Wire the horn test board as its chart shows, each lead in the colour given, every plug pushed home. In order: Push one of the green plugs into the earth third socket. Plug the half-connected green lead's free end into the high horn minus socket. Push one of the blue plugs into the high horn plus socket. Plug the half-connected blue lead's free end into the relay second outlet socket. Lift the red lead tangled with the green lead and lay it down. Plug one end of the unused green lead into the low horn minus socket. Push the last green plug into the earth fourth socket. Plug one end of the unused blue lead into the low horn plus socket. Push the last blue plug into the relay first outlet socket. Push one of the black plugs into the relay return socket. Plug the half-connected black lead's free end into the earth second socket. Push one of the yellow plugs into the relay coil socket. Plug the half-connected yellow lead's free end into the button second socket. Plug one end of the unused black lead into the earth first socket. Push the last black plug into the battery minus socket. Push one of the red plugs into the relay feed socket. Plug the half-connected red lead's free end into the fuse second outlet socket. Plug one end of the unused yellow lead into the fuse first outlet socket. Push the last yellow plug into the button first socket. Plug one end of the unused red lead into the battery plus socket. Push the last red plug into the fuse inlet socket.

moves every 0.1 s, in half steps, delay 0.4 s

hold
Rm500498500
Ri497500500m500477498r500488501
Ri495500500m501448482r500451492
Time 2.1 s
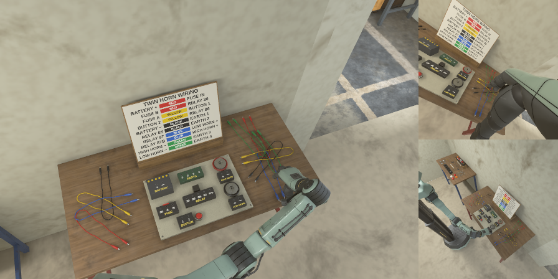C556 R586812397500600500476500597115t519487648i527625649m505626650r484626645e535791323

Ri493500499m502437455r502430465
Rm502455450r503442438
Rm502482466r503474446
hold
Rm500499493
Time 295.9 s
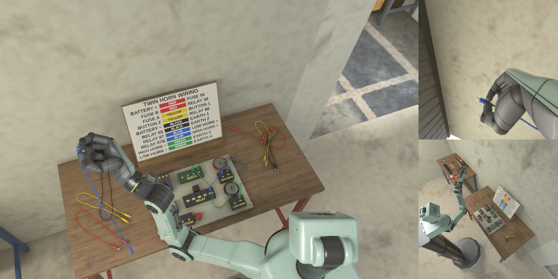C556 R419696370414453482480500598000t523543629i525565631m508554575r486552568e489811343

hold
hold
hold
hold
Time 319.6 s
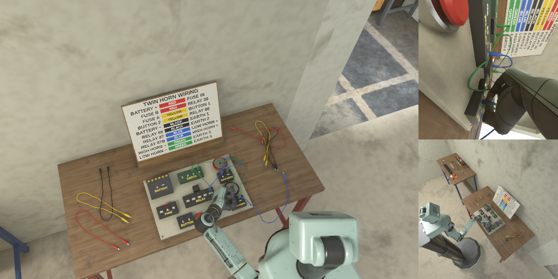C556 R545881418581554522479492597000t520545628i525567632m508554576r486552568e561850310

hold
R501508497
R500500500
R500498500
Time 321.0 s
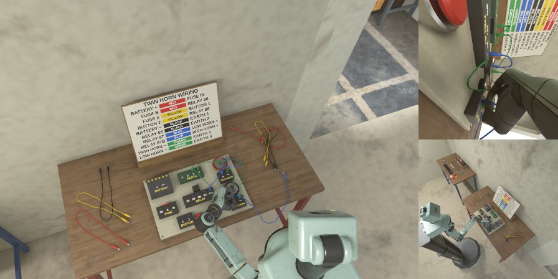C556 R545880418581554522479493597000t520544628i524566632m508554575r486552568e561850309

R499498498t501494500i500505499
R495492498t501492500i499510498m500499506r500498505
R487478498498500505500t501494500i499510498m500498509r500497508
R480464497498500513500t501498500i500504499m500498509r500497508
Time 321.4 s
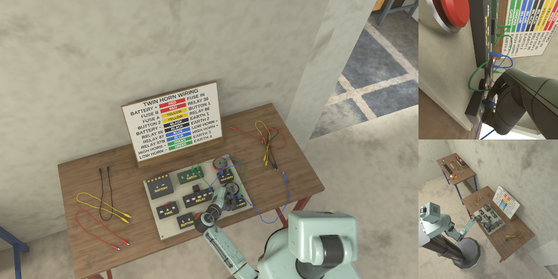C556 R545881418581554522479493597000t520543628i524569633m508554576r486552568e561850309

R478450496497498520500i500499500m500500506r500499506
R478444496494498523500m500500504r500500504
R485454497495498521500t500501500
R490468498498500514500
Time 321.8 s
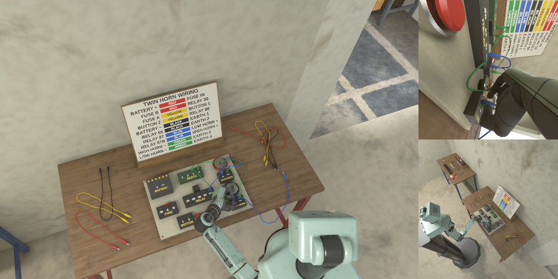C556 R543878417580557521479493598011t521536628i523578630m508552584r487549574e561850310

R496486500499500507500m500500501
hold
R500500500
hold
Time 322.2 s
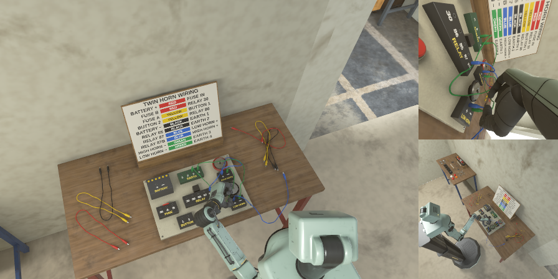C556 R539868417569569520478493597009t522536628i524577631m508552589r487549579e560850311

R500498500500502500500i500498500
R505490502499506503500i500498499
R509476504497510508500t501504499i501495498m500500498r500500498
R514456506497520515500t500499500i500499500m500501500r500500501
R521440510497530520500t500503499i500497499m500500499r500500499
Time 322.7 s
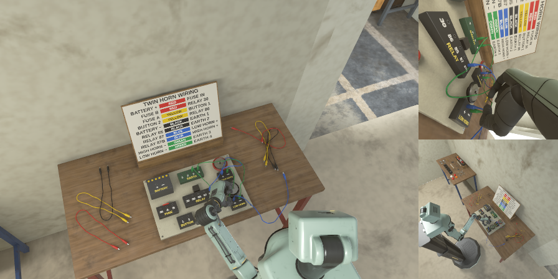C556 R538867417568570520479493597008t522537628i524577631m508552589r487549579e559850311

R532430515499536523500t500499501i500502501m500500501r500500501
R544428520499540528500t500500501
R560442525501542529500
R574462529503542528500
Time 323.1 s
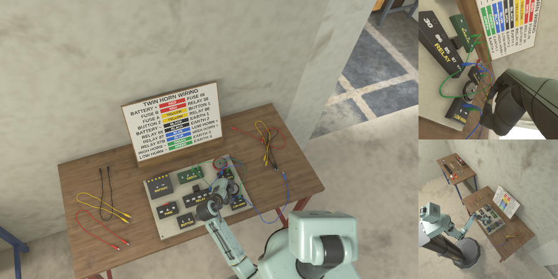C556 R540860417564576511491493599006t522538628i524573630m508552589r487549579e555850318

R585480535506540524500
R595492541507538523500
R600500541509536522500
R600500541511536521500
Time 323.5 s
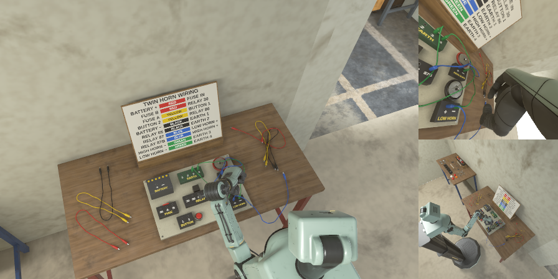C556 R551847421547588494522495597006t522538629i524575630m508552589r487549579e551847333

R600500541513536520500
R598502542515536519500
R595504541518538518500
R591508536519538515500
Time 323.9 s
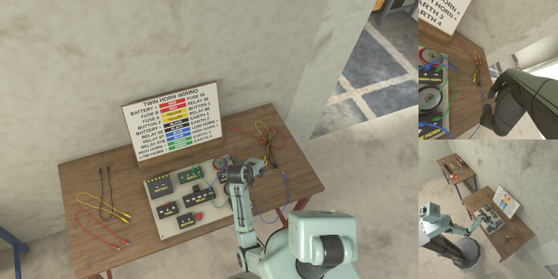C556 R571846429527596489550496587006t522538629i524575630m508552589r487549579e557844343

R581522530520538517500
R567538526523540515500
R551554521525544514500
R537568515527546513500
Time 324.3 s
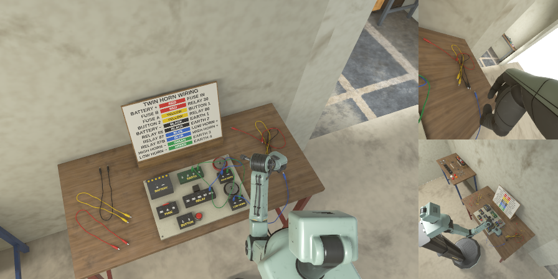C556 R591846439509599494573497569006t522538629i524575630m508552589r487549579e565841350

R529578512531546511500
R525584509531546508500
R525584509532546506500
R523582510530544502500
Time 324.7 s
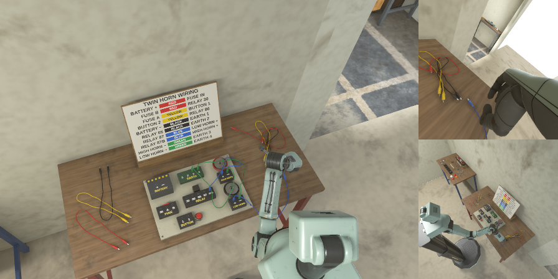C556 R605856445497599510591499542006t522538629i524575630m508552589r487549579e569842348

R518576509527538500500
R513568507521530498500
R506556503515520499500
R503542501508510498500
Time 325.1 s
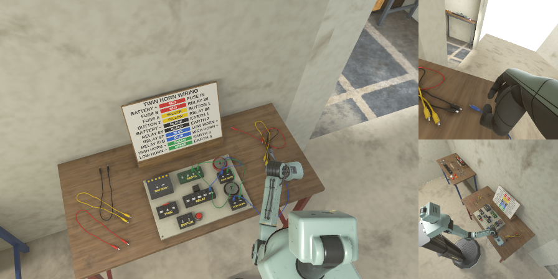C556 R611873448497594533600500508006t522538629i524575630m508552589r487549579e568845341

R502526499
R500514500
R500506500500500500500
hold
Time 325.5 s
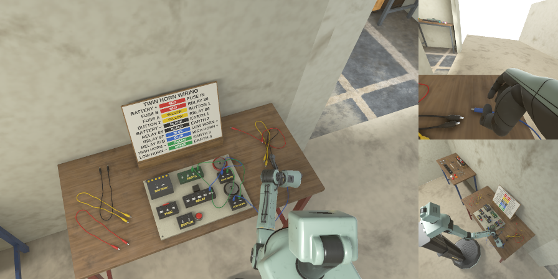C556 R614886450505589546599500488006t522538629i524575630m508552589r487549579e567846339

hold
R499506507
R499514512500502500500
R498522514
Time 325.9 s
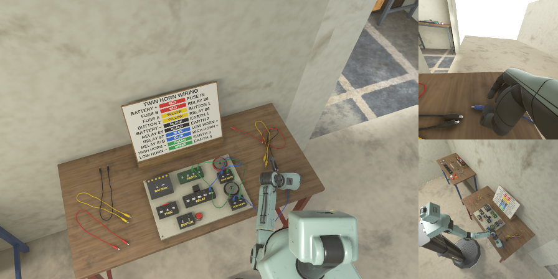C556 R614889450506588546599500487006t522538629i524575630m508552589r487549579e567846339

R498526514
R501522511
R500514504
R500508500
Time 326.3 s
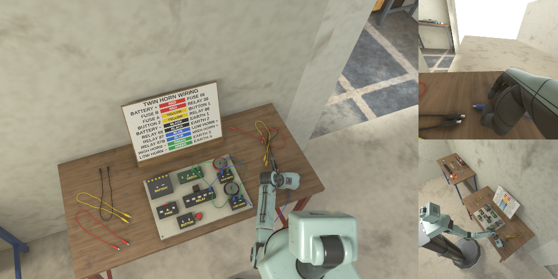C556 R614892452506588546599500487006t522538629i524575630m508552589r487549579e567845341

hold
hold
Rt500503500i500497500
Rt499505500i500495500
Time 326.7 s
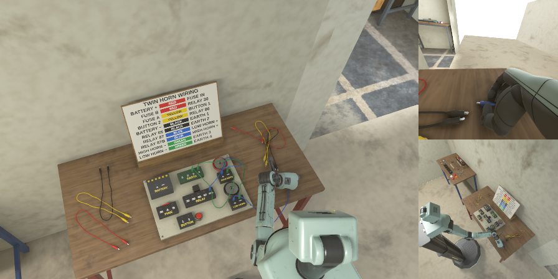C556 R614895454507588546599500487006t522538629i524575630m508552589r487549579e567844343

Ri500495500
Rt499503500i500495500
Rt500502500i501495500
Rt499499500i500498500
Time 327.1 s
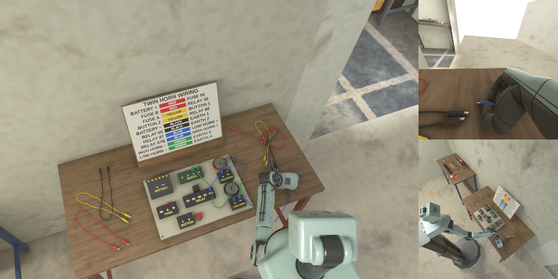C556 R614895454506588546599500487002t523541628i524572631m508552589r487549579e567844342

Rt500500499i500499499
Rt500502498i500497498m500500497r500500497
Rt500504498i501496497m500500496
Rm500500496r500500496
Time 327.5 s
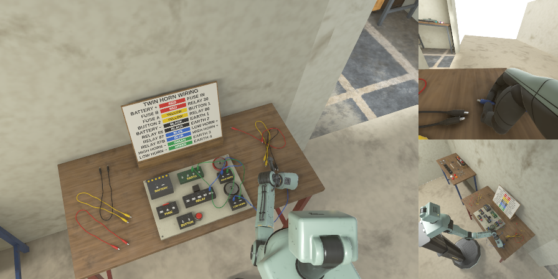C556 R614895454506588546599500487000t523543629i525568631m508552589r487549579e567844342

R500498500t500504499i501497499m500500496r500500497
R500496500t500502500i500499500m500500496r500500497
R500492500m500500496r500500497
R500486500m500501497r500501497
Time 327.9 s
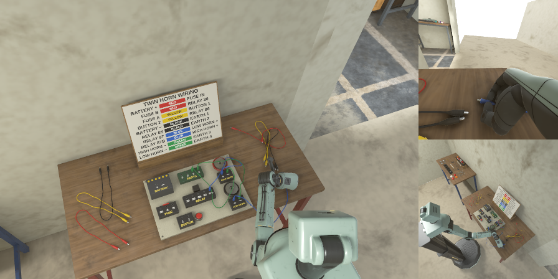C556 R614895454506588546599500487000t523543628i525567630m508552585r487549576e567844342

R500480500
R500476500
R500474500
R500470500
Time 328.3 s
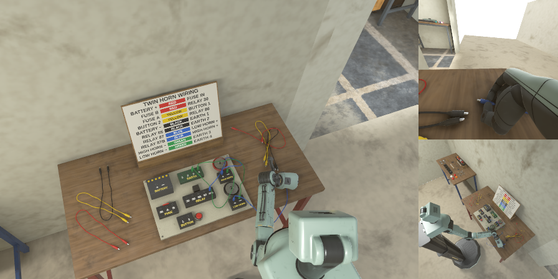C556 R614894454506588546599500486000t523543628i525567630m508553580r487549572e567844342

R500472500
R500478500
R501488502
hold
